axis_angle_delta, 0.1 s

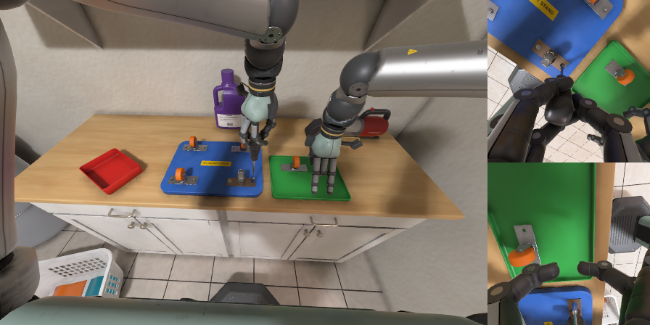R 506 -222 121, 0 1 -100, -100 1 0, 20, tips 0 -20 129, 23 100 132, 0 18 131, -23 101 131. L 514 -27 234, 5 -2 -100, 55 -83 4, 24, tips 0 10 144, 23 -4 147, 0 -31 146, -23 9 141. Base. Camera 135 2 542, 68 3 -74, 4 -100 0

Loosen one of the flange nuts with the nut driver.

right position: 0.0 0.0 0.0; thumb: 0.0 0.0 -0.1; index: 0.0 0.4 -0.4; middle: 0.0 0.0 0.0; ring: 0.0 0.3 -0.3
left position: 0.3 0.4 -0.1; rotation: 0.00 0.00 1.00 28.0; gripper: 0.9; thumb: 0.0 -1.6 -0.8; index: 0.0 0.1 0.0; middle: 0.0 2.4 -0.8; ring: 0.0 -0.1 0.1
base: 0.0 0.0 0.0
